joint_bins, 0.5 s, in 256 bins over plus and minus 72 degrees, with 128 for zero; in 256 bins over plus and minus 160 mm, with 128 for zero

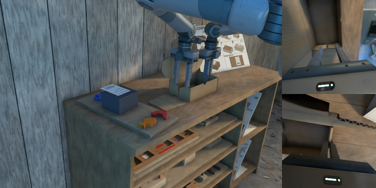R joints 75 29 -92 91 76 -81 55, 626 -132 50, 0 0 -100, 14 -99 0, 8. L joints 98 20 -122 98 94 -60 -5, 588 82 82, 0 0 -100, -99 -16 0, 56. Torso joints 754. Base. Camera -346 960 583, 75 -52 -41, -56 -83 3

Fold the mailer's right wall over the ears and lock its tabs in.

131 126 125 130 126 125 119 80 128 128 128 128 128 128 128 113 128 128 128 128
